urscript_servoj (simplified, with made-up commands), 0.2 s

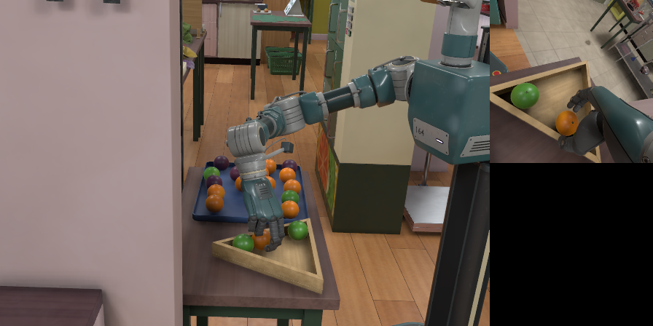R joints 69 19 -70 78 86 -81 -46, 546 45 807, 3 -21 -98, -17 96 -21, 54, tips 14 12 124, 24 81 125, 7 81 125, -10 40 60, -21 39 55. Torso joints 596. Camera 973 1044 1419, -33 -87 -37, -94 34 3
servoj([1.2056, 0.3340, -1.2229, 1.3677, 1.4964, -1.4060, -0.8017])
rq_move(113)
set_thumb([0.014, 0.012, 0.124])
set_index([0.024, 0.081, 0.125])
set_middle([0.007, 0.081, 0.125])
set_ring([-0.010, 0.040, 0.060])
set_little([-0.021, 0.039, 0.055])
set_torso([0.596])

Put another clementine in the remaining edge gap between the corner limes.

servoj([1.2076, 0.3325, -1.2220, 1.3671, 1.4972, -1.4077, -0.8005])
rq_move(111)
set_thumb([0.015, 0.012, 0.124])
set_ring([-0.010, 0.040, 0.062])
set_little([-0.021, 0.039, 0.056])
